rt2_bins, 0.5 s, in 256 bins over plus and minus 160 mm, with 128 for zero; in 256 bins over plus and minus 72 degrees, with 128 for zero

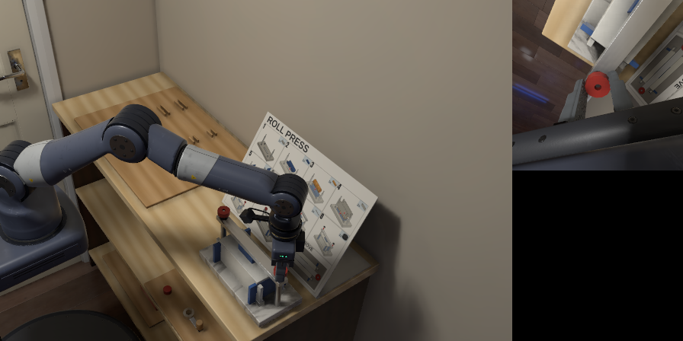R 429 -530 150, 0 0 -100, 66 75 0, 31. Base. Camera -165 -1126 1122, 50 59 -63, 78 -62 4

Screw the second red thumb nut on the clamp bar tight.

0 129 128 127 127 127 152 149 128 128 128
